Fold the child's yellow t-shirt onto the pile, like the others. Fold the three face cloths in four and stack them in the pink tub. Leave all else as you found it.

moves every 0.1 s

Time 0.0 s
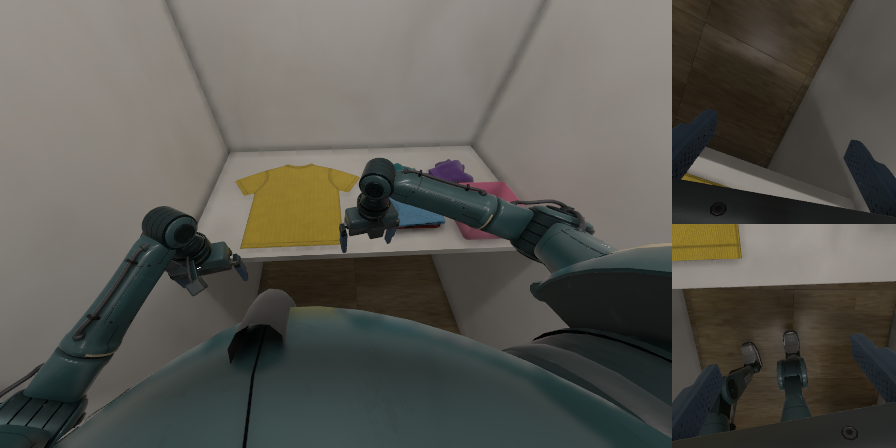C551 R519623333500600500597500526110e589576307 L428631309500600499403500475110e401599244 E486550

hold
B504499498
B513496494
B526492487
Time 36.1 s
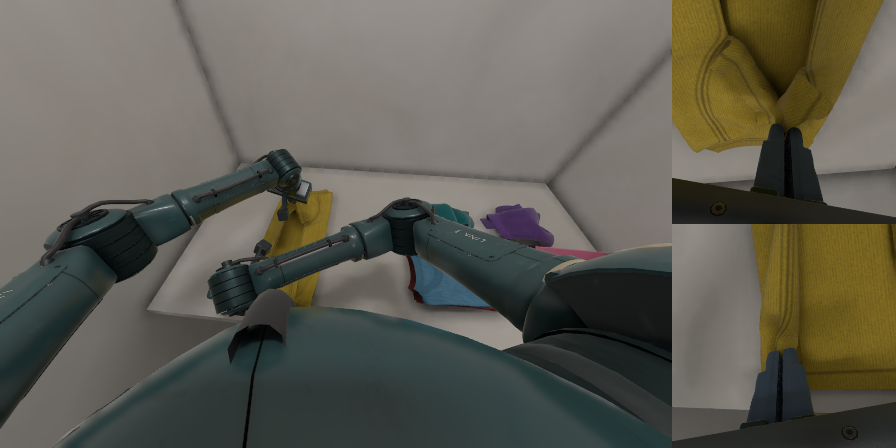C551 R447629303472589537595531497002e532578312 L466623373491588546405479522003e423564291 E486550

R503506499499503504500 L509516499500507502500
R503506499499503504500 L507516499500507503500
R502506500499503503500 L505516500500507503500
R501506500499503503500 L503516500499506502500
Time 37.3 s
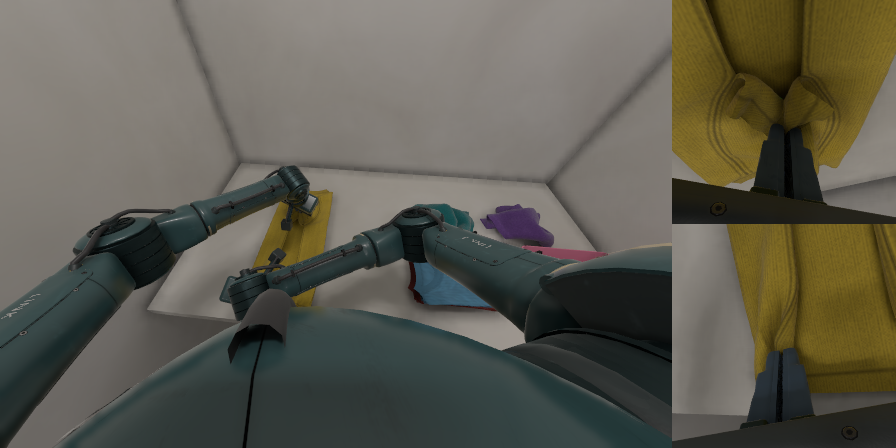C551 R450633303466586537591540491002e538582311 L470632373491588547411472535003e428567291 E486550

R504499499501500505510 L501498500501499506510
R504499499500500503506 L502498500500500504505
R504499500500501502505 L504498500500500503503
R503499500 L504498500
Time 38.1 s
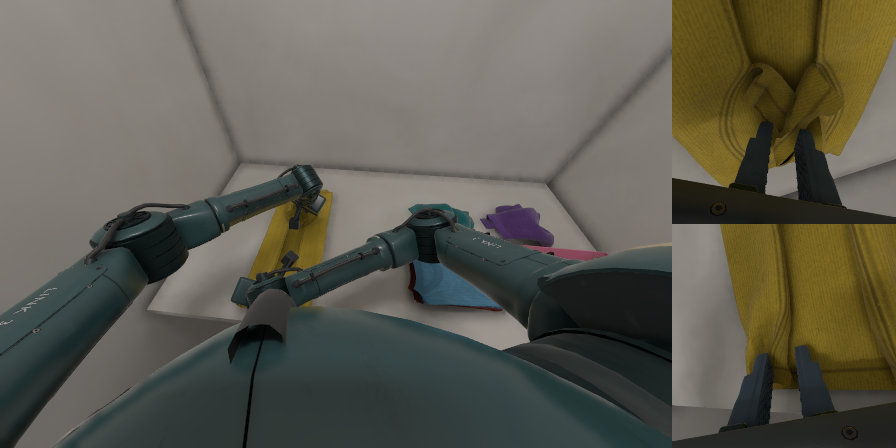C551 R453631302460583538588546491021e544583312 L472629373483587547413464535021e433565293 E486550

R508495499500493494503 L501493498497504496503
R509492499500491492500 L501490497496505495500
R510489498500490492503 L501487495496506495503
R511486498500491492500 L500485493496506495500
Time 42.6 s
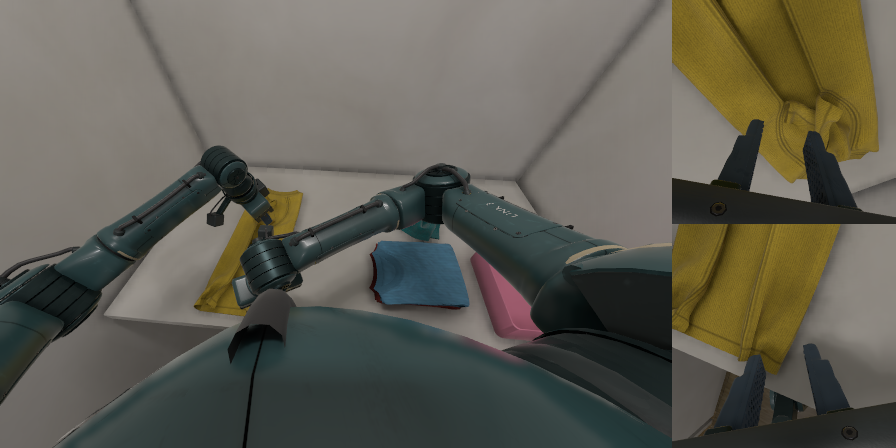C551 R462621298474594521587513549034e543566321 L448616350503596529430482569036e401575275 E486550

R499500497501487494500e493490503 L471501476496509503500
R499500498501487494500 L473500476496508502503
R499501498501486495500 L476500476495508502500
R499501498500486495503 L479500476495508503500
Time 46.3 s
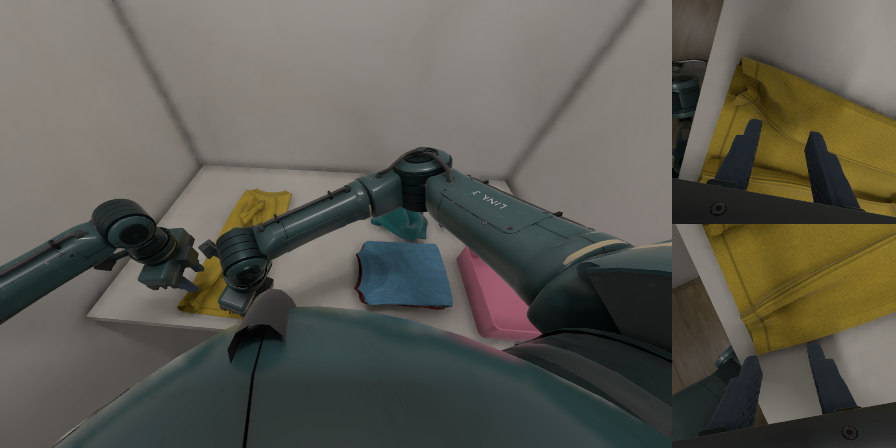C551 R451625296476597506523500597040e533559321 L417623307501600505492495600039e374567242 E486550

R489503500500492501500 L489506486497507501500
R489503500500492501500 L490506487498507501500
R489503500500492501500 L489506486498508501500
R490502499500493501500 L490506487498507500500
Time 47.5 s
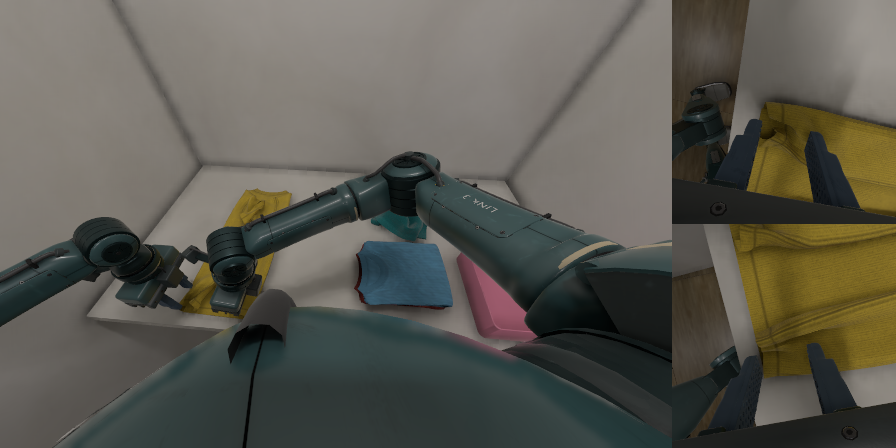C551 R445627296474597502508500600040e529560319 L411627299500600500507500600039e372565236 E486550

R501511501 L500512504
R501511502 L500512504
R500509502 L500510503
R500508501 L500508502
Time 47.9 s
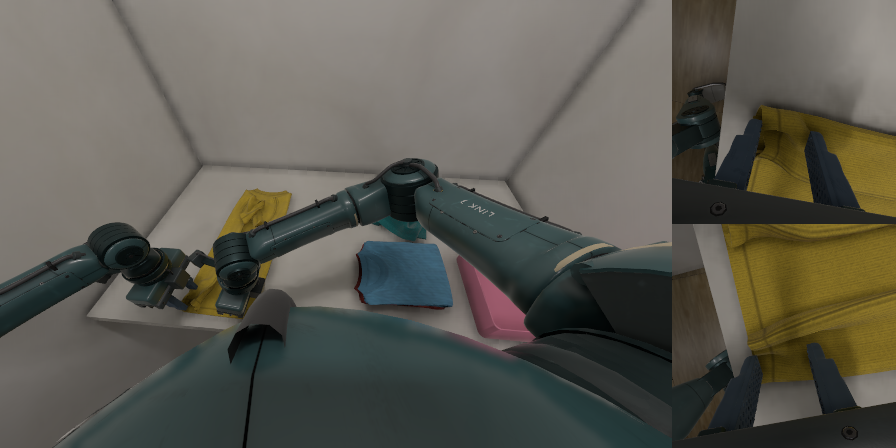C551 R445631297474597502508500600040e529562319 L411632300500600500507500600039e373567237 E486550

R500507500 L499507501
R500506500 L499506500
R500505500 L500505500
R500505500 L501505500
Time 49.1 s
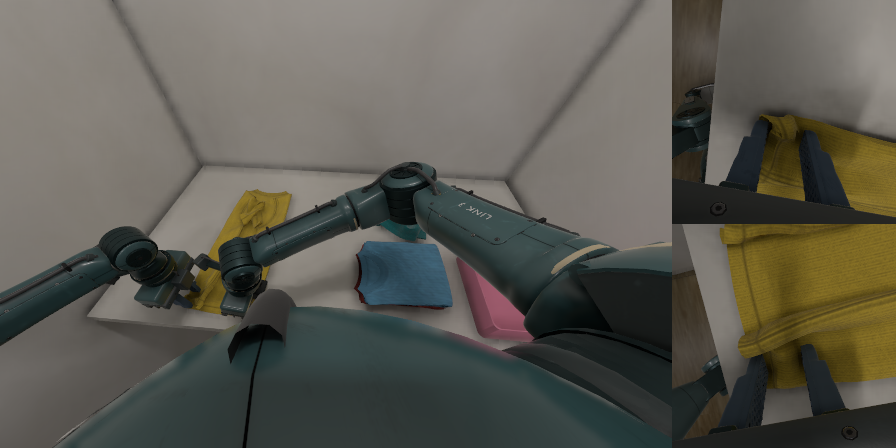C551 R445635298474596502508500600026e529563318 L411636302500600500507500600025e374569238 E486550

R500502504 L500502503
R501502504500500500495 L500502503500500500495
R501502504 L500502503
R501502504500500499495 L500502502500500500494
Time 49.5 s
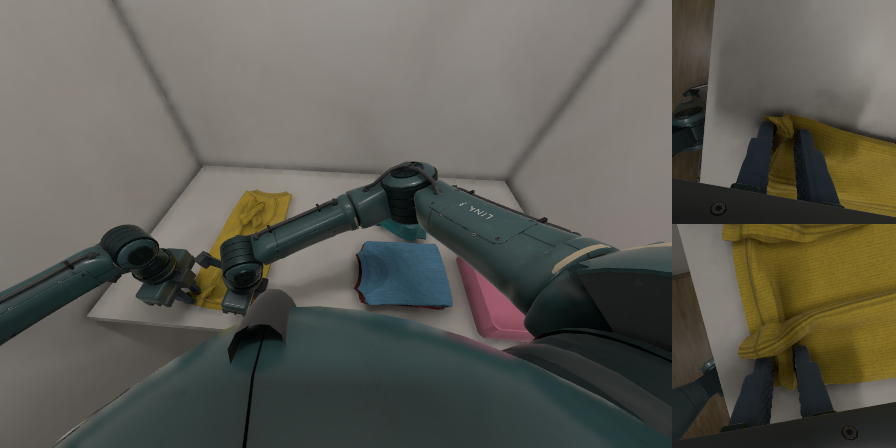C551 R445635299474596502508500600016e529563319 L411636303500600500507500600015e374569239 E486550

R500502504 L500502503
R500502504500500500493 L500502503500500500493
R501502504499500500493 L500502503499500500493
R501502503 L500502503
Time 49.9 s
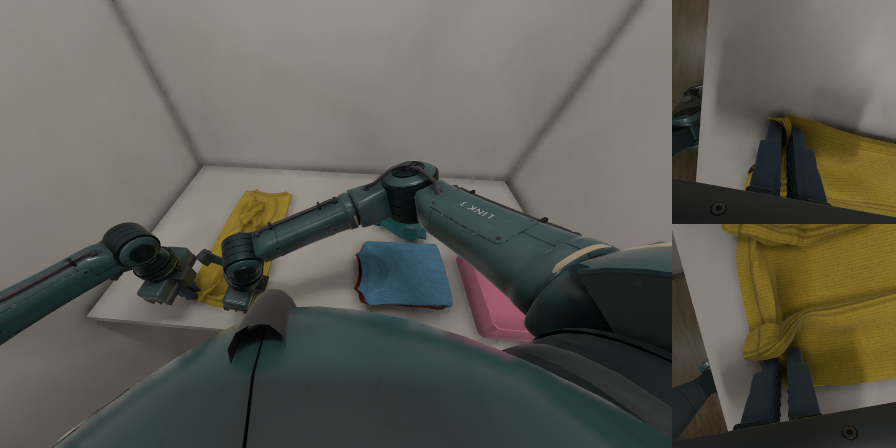C551 R445635300474597502507500600008e530563319 L411636304500600500507500600007e374569240 E486550

R500502503 L500502503
R500502503 L500502502
hold
hold
hold
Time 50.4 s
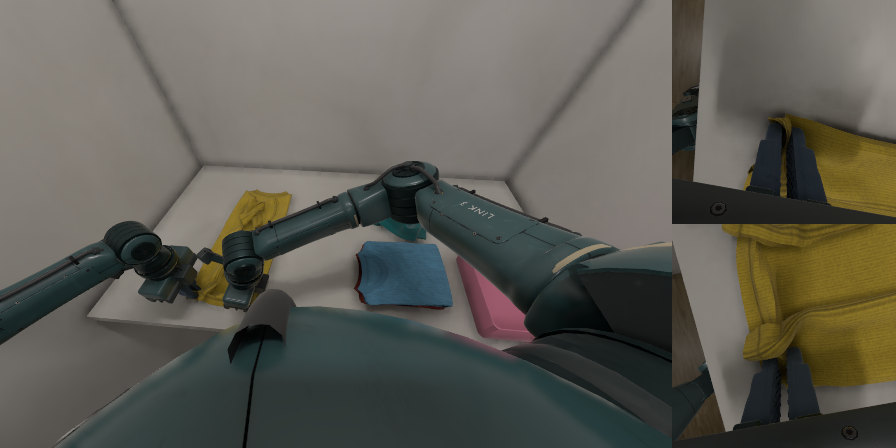C551 R445635301474597501507501600008e530563319 L411636305500600500507500600007e375570240 E486550

R502496506 L499496505
R502490510 L499489510
R502486512 L500484512
R502484512 L500483512
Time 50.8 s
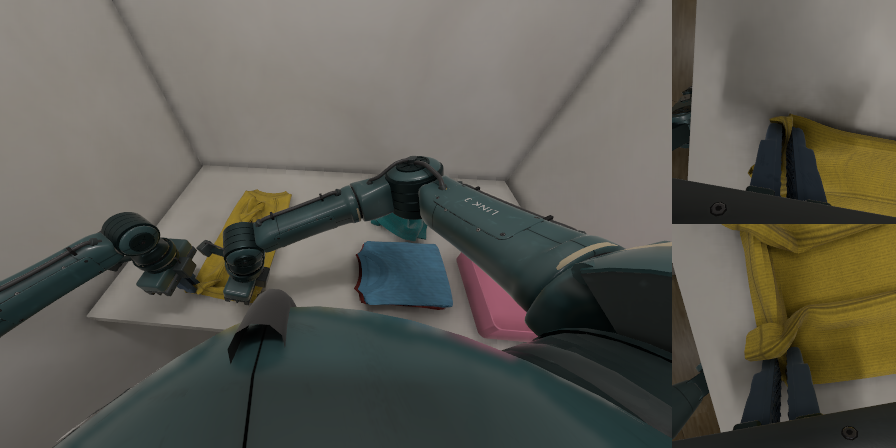C551 R446632304474597501508501600007e531561320 L411632308500600500507500600007e375569242 E486550

R502483513 L500483513
R502483514501500500500 L501483514
R501483515502500500500 L501482515502500501500
R501482516502500501500 L501482516503500501500
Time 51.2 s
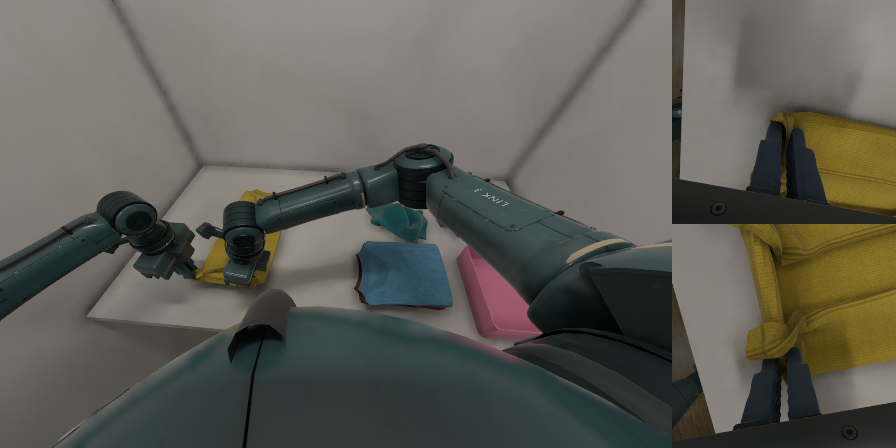C551 R447624310474597503507499600007e534557322 L412625314500600501507499600007e376568247 E486550

R502482518503501501500 L501481517503500501500
R502481519503501500500 L502480519503500500500
R501481519503500500500e504485504 L502481520503500500500
R501480520503500501500 L501481520503500501500
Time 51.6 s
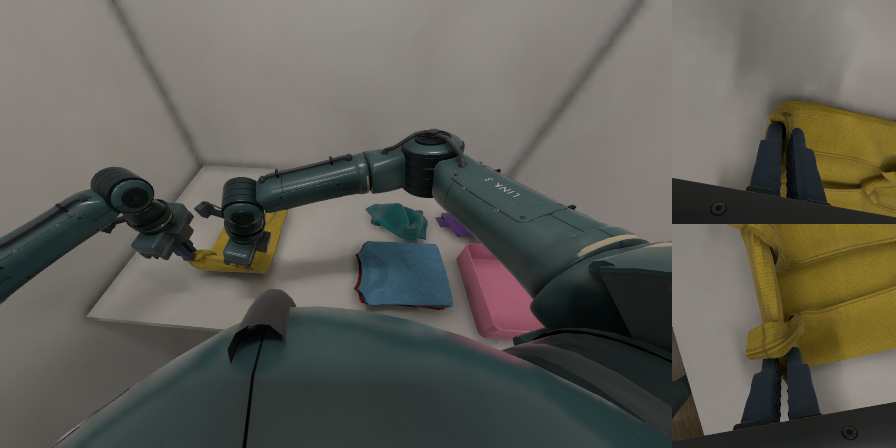C551 R447616318473596507508495600007e536552323 L412616322500600505507495600007e378566252 E486550

R502482520503501501500 L501482520503500501500
R502483520503501500500 L501483520503500501500
R502484519504500500500 L502485519504500501500
R502485519504500501500 L502485519504500501500
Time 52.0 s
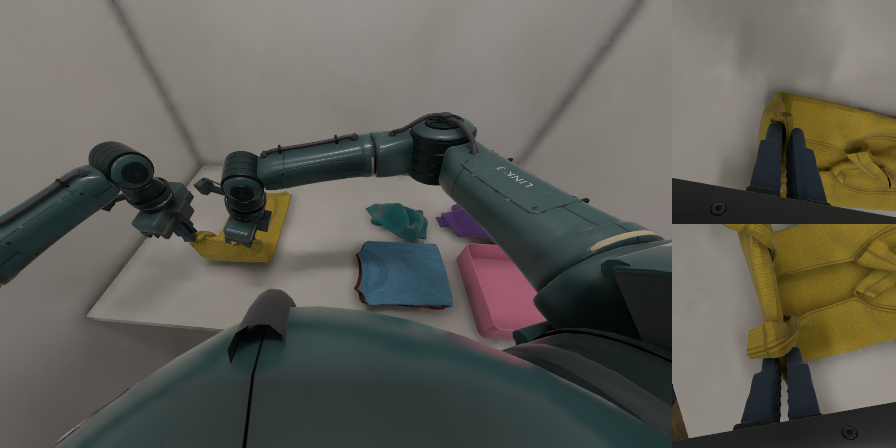C551 R448609326473595512509490599007e538547325 L413609330498600510507490599007e380564258 E486550

R502485519504501501500 L502484519504500500500
R502485519504501501500 L501485519504500501500
R501486519505500501500 L501487519505500501500
R502488519505500501500 L501489518505500501500
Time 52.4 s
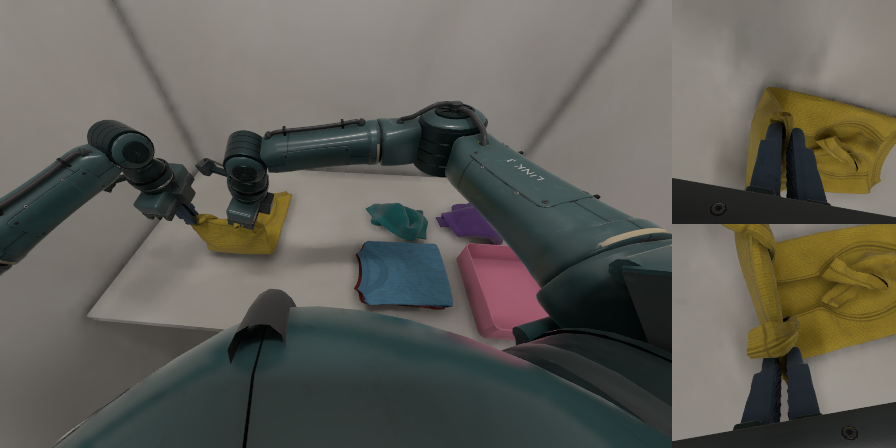C551 R449603334471594518510485598007e539544325 L413603338497599516507485599007e382562263 E486550

R502491519504501501500 L501491519505500501500
R502495517504501501500 L501494518504500501500
R501498511 L501497511
R500499504 L500499503501500500500
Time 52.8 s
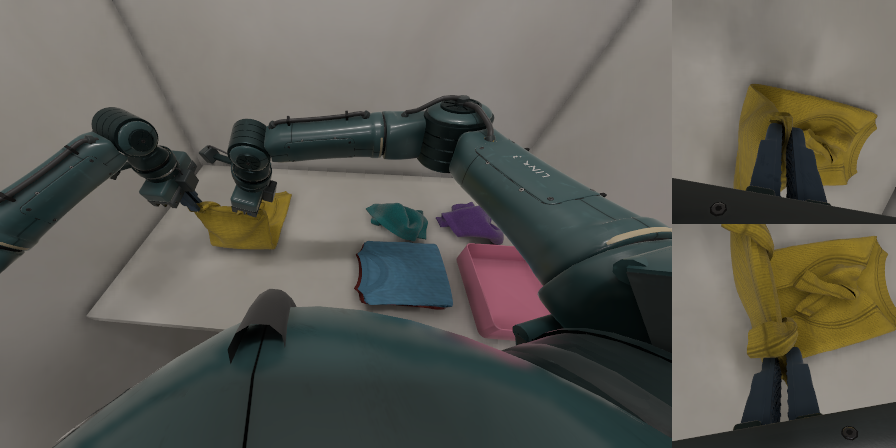C551 R449600341470593523511480597007e540542325 L414600345496598521508480598007e385561267 E486550

L500500500
hold
hold
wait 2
R501502508502500500500e501498500 L500502508502500500500
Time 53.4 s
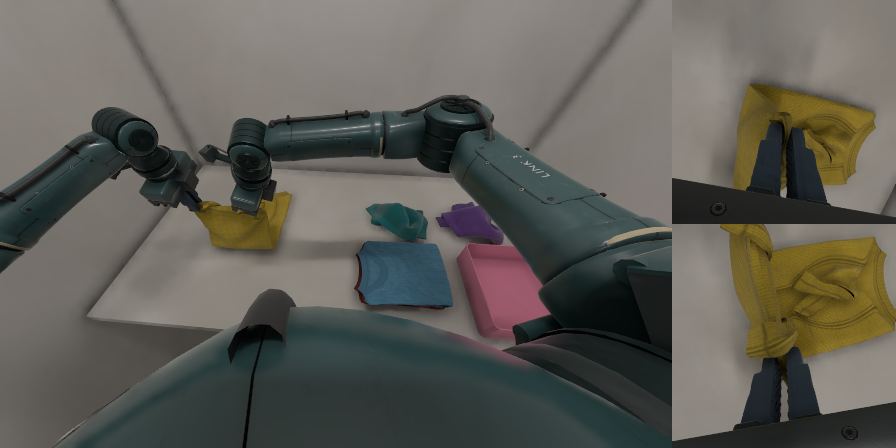C551 R449600341470593523511479597007e540542326 L414600345496598521508479597007e385561267 E486550

R502503516504500500500e502498500 L501503516504500500500
R502506520505501500500e501500500 L502506519505500500500
R502508519504501501500e501503500 L502508519505500501500
R502509519505501501500 L501510519505500501500
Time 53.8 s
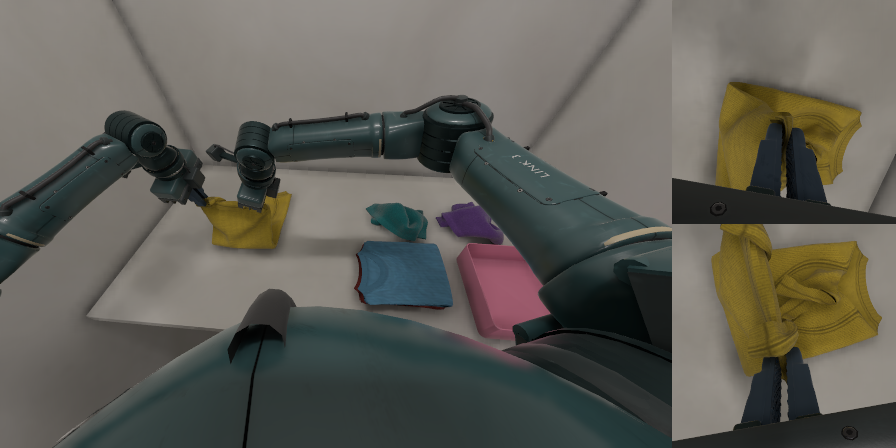C551 R450602349470591529512474596007e541543326 L414602352496596527508473596006e387562269 E486550

R502511519505501500500 L501510519505500500500
R502513519505501500500 L501512519505500500500
R501512519505500501500 L502512519505500501500
R502512518504501501500 L502513518505500501500
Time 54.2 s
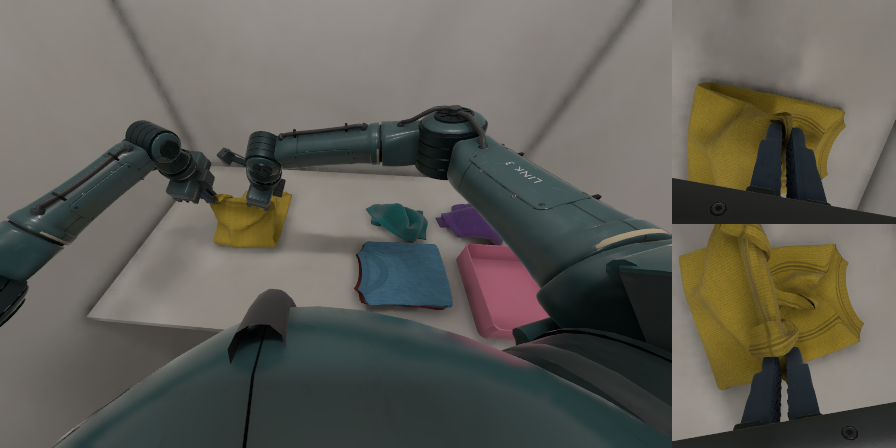C551 R450608357469588535513467594007e540546325 L415608360495594534508467594006e391564272 E486550

R502513518504501500500 L502513518505501500500
R501514518505500500500 L500514518504500500500
R502516519505500501500 L501516519504500501500
R502517518504501501500 L502516519505500501500
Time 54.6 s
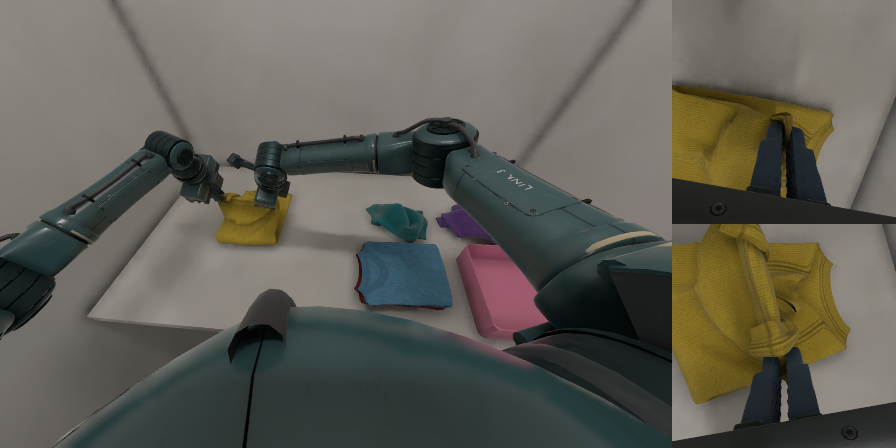C551 R451614365469586541514461591007e539550325 L416614368495592539508461592006e396566275 E486550

R502516518504501500500 L502516518505500500500
R501515516504501500500 L501515516505500500500
R502514516504501501500 L501515515504500501500
R502513515504500501500 L501513514503500501500
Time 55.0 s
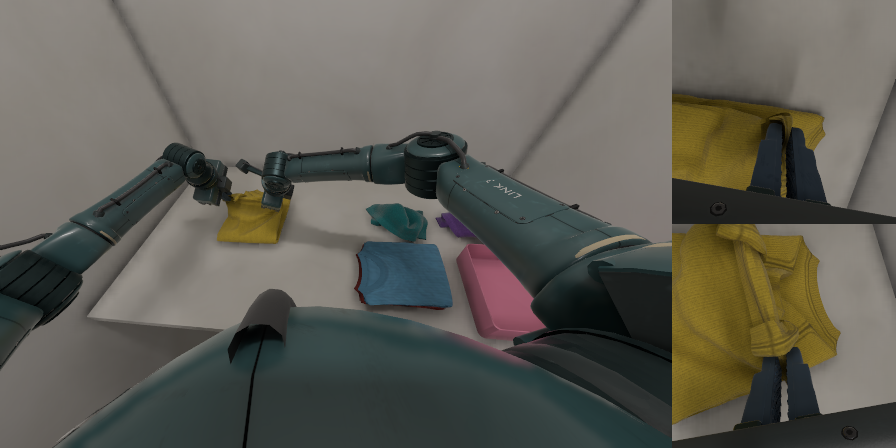C551 R451620371469583545515457589007e537554323 L416620374495589545509456589006e401569278 E486550

R502512514503500500500 L501512514503500500500
R501511512503500500500 L501511513503500500500
R501511511503501501500 L501511512503500501500
R502511511 L501510511503500501500
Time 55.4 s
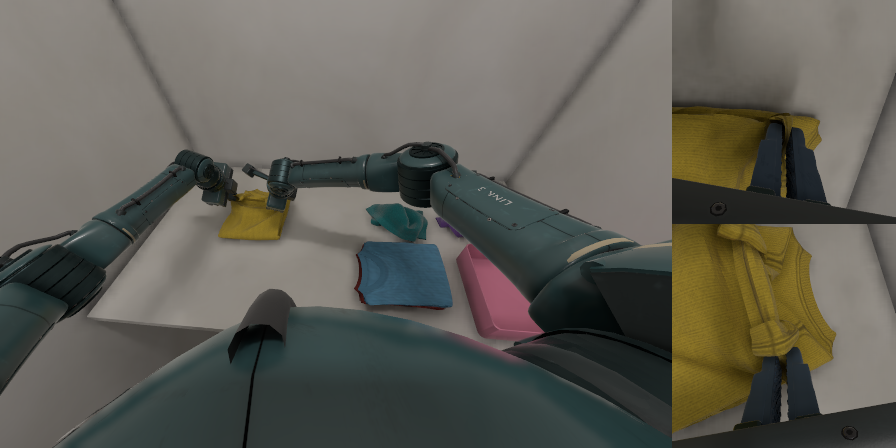C551 R452625377468581550516453587007e535558322 L417626381494587549509452587006e406570281 E486550

R501509510502500500500 L500509509
R500505506502500500500 L500505506502500500500
hold
R501500500
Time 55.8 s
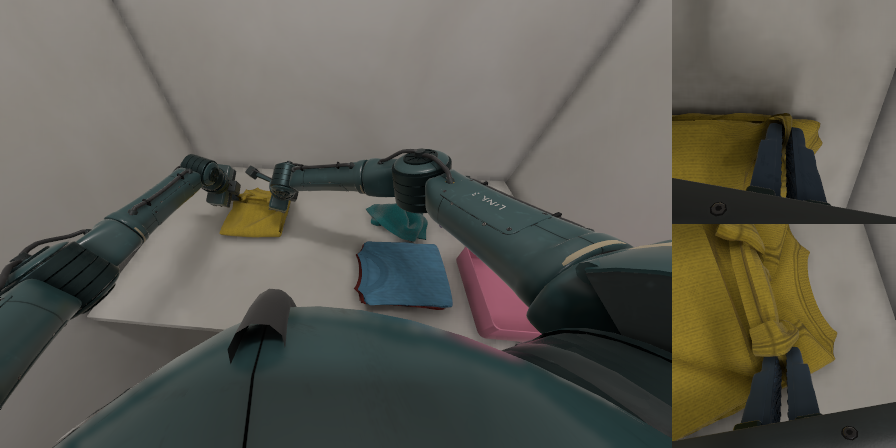C551 R452628380468580551516451586007e534559321 L417628384494586551509450586006e408571282 E486550

hold
hold
hold
R500501498499500500500 L500501500499500500500
R500502497498500500500 L500502500498500500500
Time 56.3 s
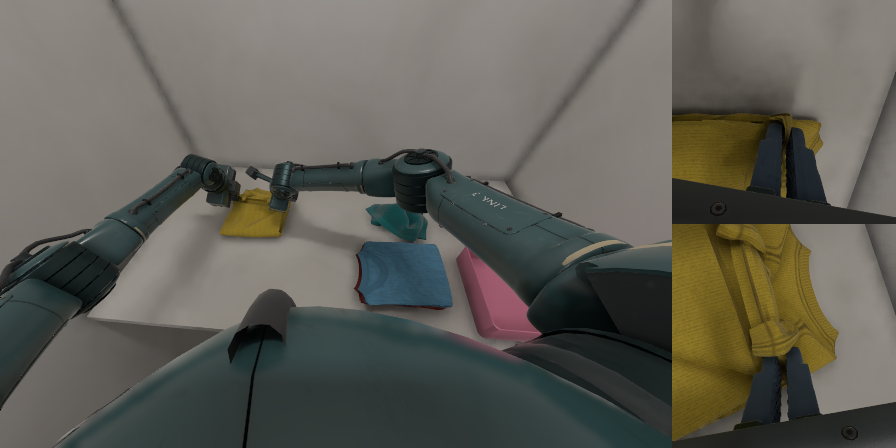C551 R452628379468580551516452586007e534559321 L417628383494586550509451586006e409570282 E486550

R500502497498500500500 L500502501497500500500
R500502498498499500505 L500501501497500500503
R500501499498499500500 L500500501
R500499501499500500504 L500500502500500500507
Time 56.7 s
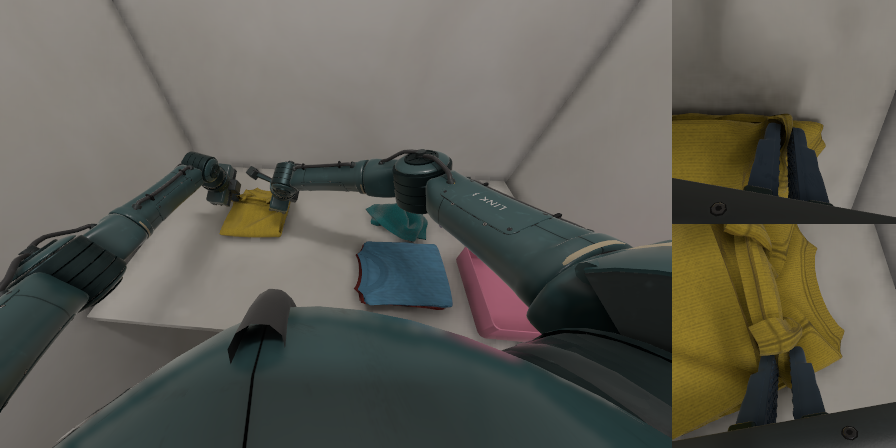C551 R452629379467581548515454588016e534560321 L417629384494588547509453588013e411569284 E486550

R500498503 L501499503
R500497504500500500508e498495501 L501497504500500500508
R500497504 L500496504
R500496502500500500504 L500496502500500501504
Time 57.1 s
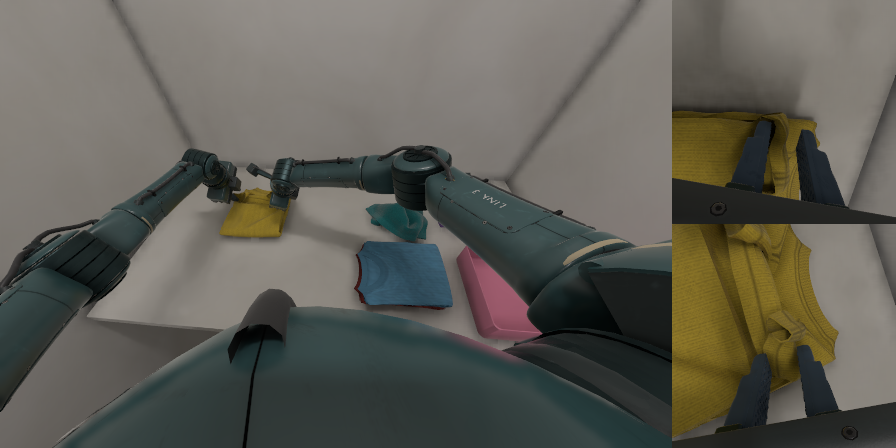C551 R452628380468581548516454588028e533558321 L417627385494588547509453588028e412568285 E486550

R499492500 L500493500
R499487498500500500504 L500487498499499500504
R500482496499500500500 L499481496
R500479494499500500504 L499480494499500500504
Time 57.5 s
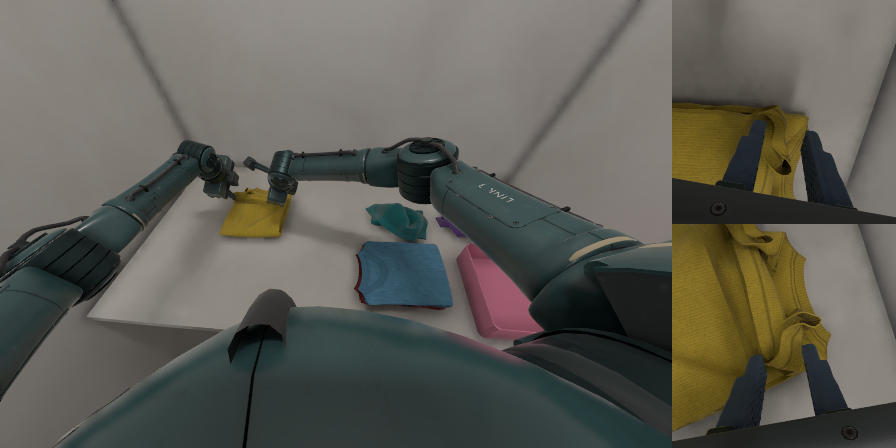C551 R452621379468582548516455588036e535555322 L417621384493588547509454588036e410567285 E486550

R499482493 L500482493
R499487492499500500500 L500487493
R500493495 L500493495e491496497
hold
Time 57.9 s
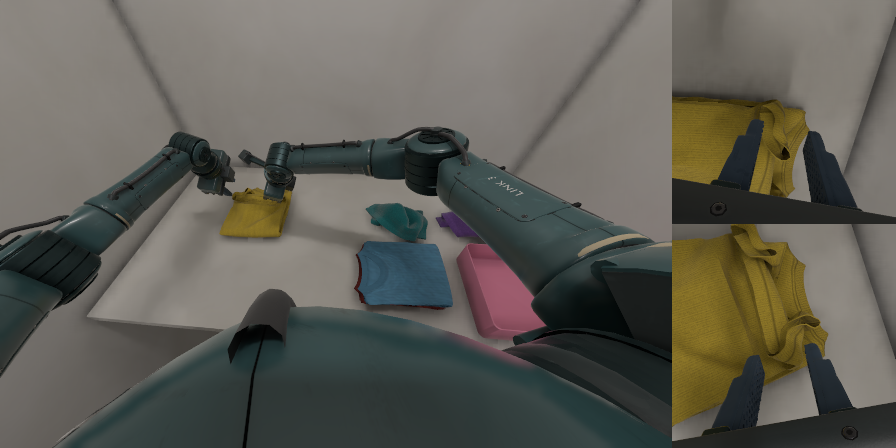C551 R452617377468582547516456588036e537552324 L417617382493588546509454589036e405565283 E486550

hold
hold
hold
R500501495497499500500 L500501495497500500500
R499501490495499499500 L500501489494500499500
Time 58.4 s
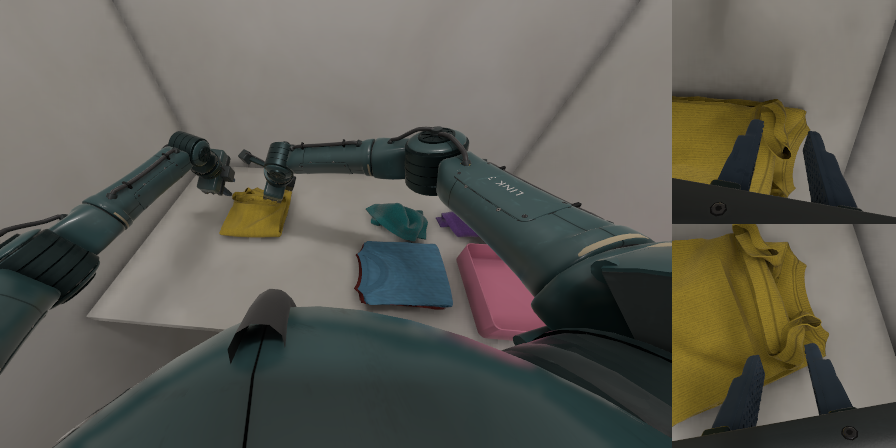C551 R452617376467583545515457589036e537552324 L417617381493589545509456589036e405565283 E486550

R499501486494499498500 L500501485493500499500
R498501484493499498500 L499502483493500499500
R499503482493499499500 L500503481493500500500
R499504480493499499500e500498501 L500504479493500500500
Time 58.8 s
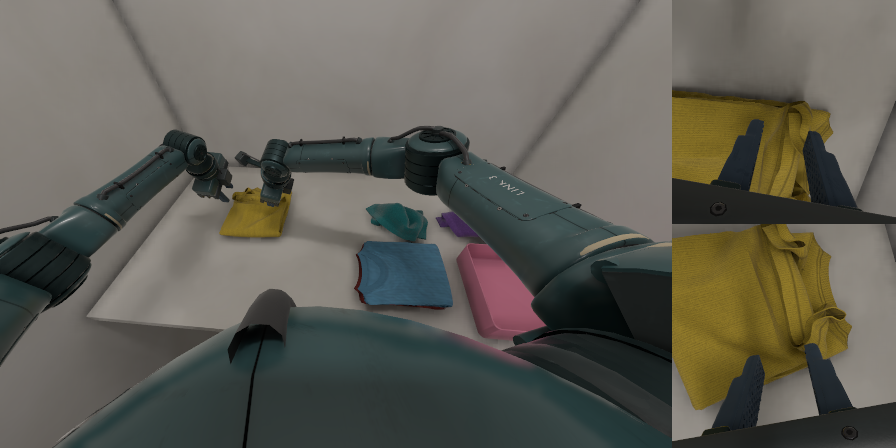C551 R451617369469588537513466593036e537552324 L417617374494593536508465593036e403565281 E486550

R499505478493499499500 L500505476493500499500
R499505477493499498500 L499506474493500499500
R499508475493499498500 L499507472493500499500
R498509474493499499500 L500509471493500499500
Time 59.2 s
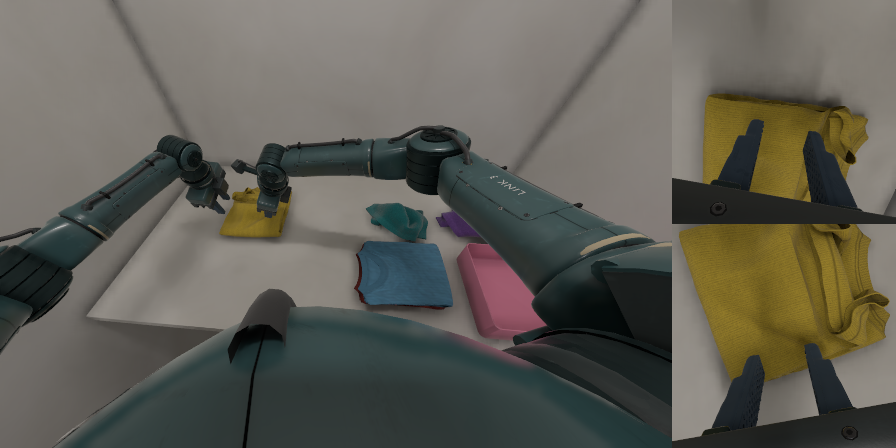C551 R451619360471592527511475596036e537552324 L417619363495596526508474596036e398567277 E486550

R498511471493500499500 L500512469493500499500
R499512473494500498500 L499512470494500500500
R500508483 L499508480496500500500
R500503494 L500503493
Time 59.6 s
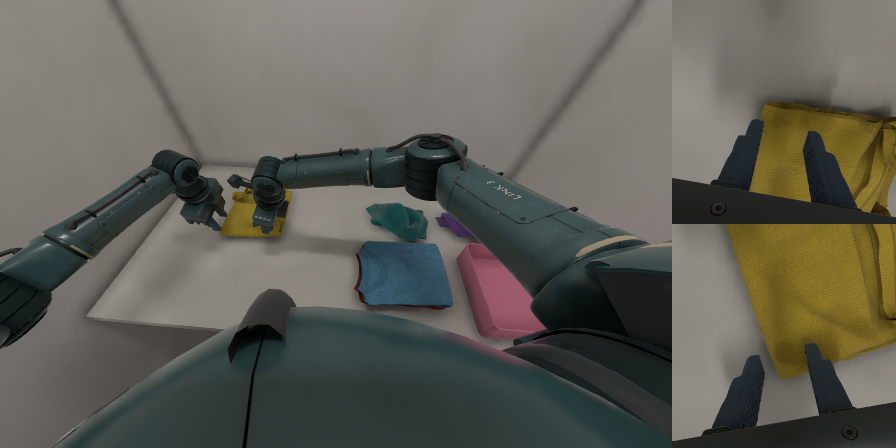C551 R451624349473594520510482598036e538555323 L416624352496598518508482598036e393569271 E486550

R500501500499500500500
hold
hold
R500504501 L500505500
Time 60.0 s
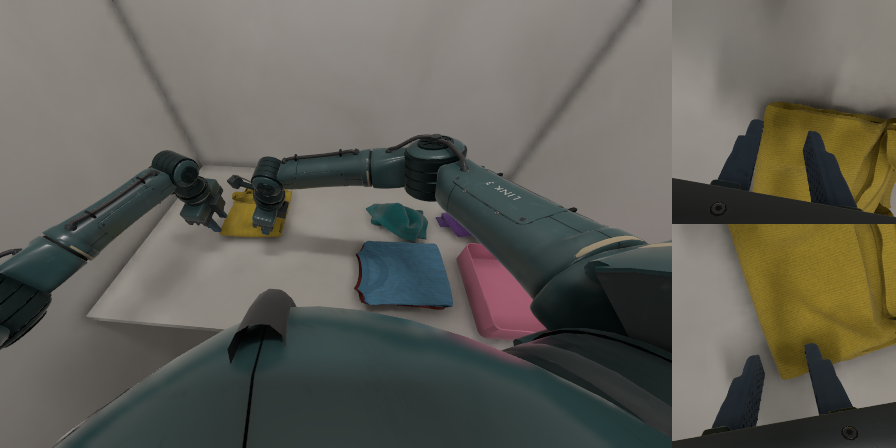C551 R451624349473594519510483598036e537555323 L417624351496598518508483598036e393569271 E486550

R501508503 L500509500
R502511503 L499512500
R502510503 L499511501
R501509502e499501499 L500510500
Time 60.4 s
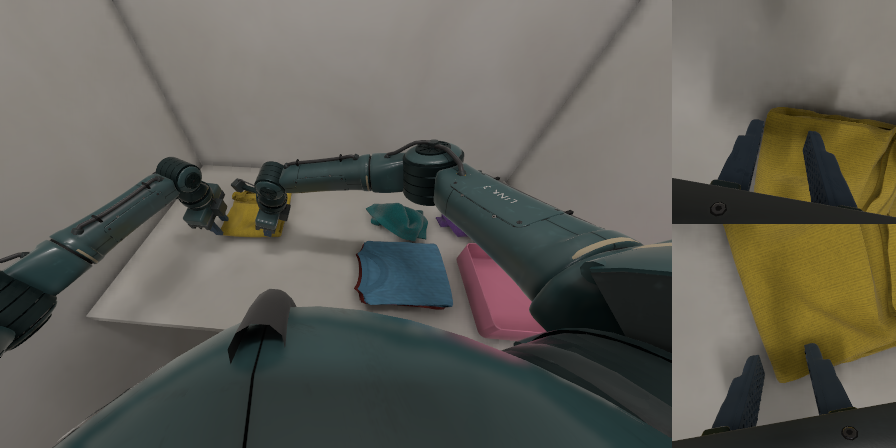C551 R451628350473594519510483598036e537557323 L416628352496598518508483598036e394571271 E486550

R500509502 L500510500
R500508501 L499509500
R500509500 L500509500
R500508500 L500508500
